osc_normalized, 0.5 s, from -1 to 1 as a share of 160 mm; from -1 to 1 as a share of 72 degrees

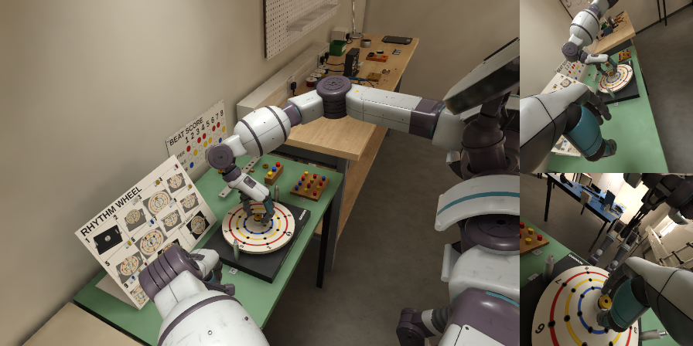R 682 -3 101, -1 2 -100, -100 -3 1, 36, tips 22 30 153, 33 86 154, 9 86 154. L 598 388 214, 1 0 -100, -42 91 0, 42, tips 22 -27 153, 34 -89 154, 9 -89 154. Base. Camera 246 748 923, 39 -70 -60, -89 -46 -4

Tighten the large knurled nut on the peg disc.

[-0.001, 0.009, 0.002, -0.003, 0.000, 0.275, 0.39, 0.000, 0.000, 0.000, 0.000, 0.000, 0.000, 0.000, 0.000, 0.000, 0.000, 0.000, 0.000, 0.000, 0.000, 0.000, 0.29, 0.000, 0.000, 0.000, 0.000, 0.000, 0.000, 0.000, 0.000, 0.000, 0.000, 0.000, 0.000]
